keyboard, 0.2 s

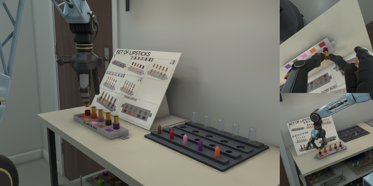R -204 232 1024, -1 100 7, -5 -7 100, 9, tips 0 -16 175, 30 96 176, 0 16 177, -30 95 176. Camera 327, 0 21 98, 100 0 0

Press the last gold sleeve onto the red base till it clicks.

> f4 x9
